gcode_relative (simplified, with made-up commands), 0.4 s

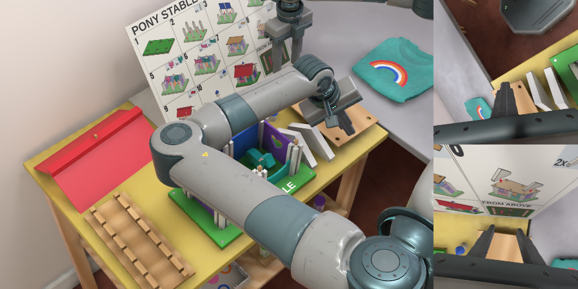R 695 -314 774, -6 1 -100, -13 -99 0, 56. L 409 -209 828, -20 -46 -87, 44 75 -50, 0. Base. Camera -26 666 1908, 45 -44 -78, -70 -71 0

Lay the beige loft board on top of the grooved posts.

T2 G91 G1 X-7.4 Y-40.8 Z-27.4 A-6.0 B2.6 C14.1 S0.0
